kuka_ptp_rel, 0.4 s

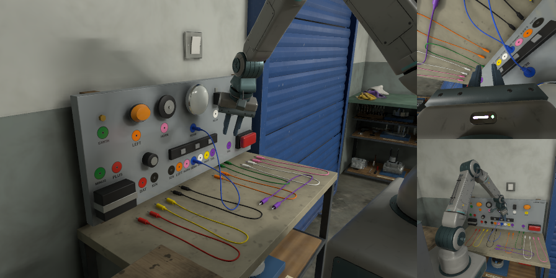R joints -6 33 -17 105 16 22 22, 635 -82 200, 36 -10 -93, 64 75 17, 23. Torso joints 566. Base. Camera 8 620 453, 69 -67 -29, -69 -72 0

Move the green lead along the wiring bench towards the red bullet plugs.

PTP_REL {A1 5.02, A2 2.79, A3 -1.57, A4 0.07, A5 12.88, A6 5.06, A7 9.43}
